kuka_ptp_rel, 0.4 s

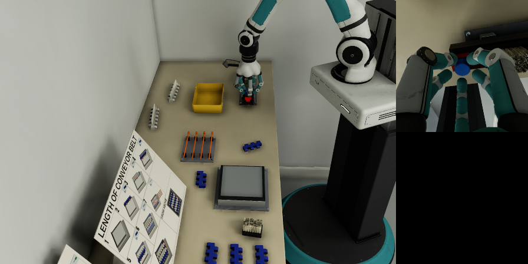R joints 48 24 127 0 29 130, 335 -300 88, 0 0 -100, -100 -4 0, 34, tips 0 -25 146, 24 -8 147, 15 20 147, -15 20 147, -24 -8 146. Torso joints 764. Base. Camera 942 1064 1056, -20 -75 -62, -95 31 -6

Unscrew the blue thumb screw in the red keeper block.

PTP_REL {A1 0.10, A2 0.77, A3 0.15, A4 0.00, A5 -1.31, A6 6.69}
GRIP(34.6)
